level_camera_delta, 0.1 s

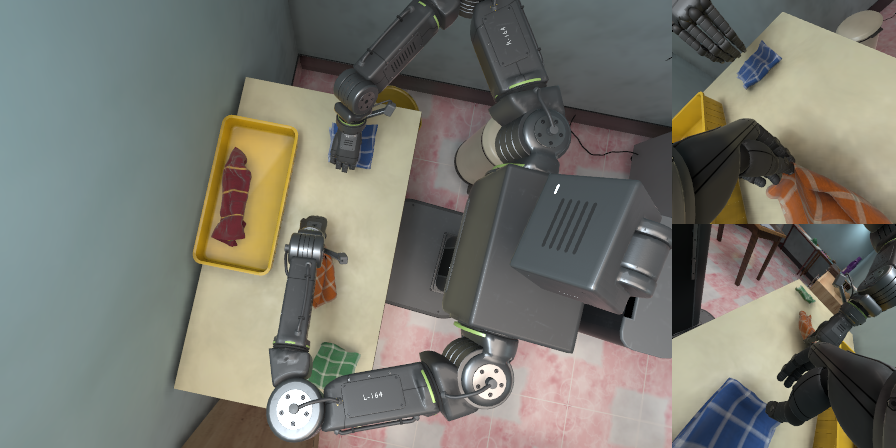R 37 903 241, 2 99 10, -18 10 -98, 27, tips 13 19 105, 17 59 105, 3 59 105, -10 59 102, -23 62 92. L -45 962 37, -4 94 -33, -12 -33 -94, 0, tips 12 -39 105, 18 -47 107, 4 -45 107, -10 -38 102, -23 -40 92. Base. Camera 995, 0 100 8, 100 0 0

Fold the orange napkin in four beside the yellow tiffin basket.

R500500500500500500501t500499500i500500500m500500500r500500500l500500500 L502504507499504500501t505468483i499520491m501513493r500500500l500500500 B500500500
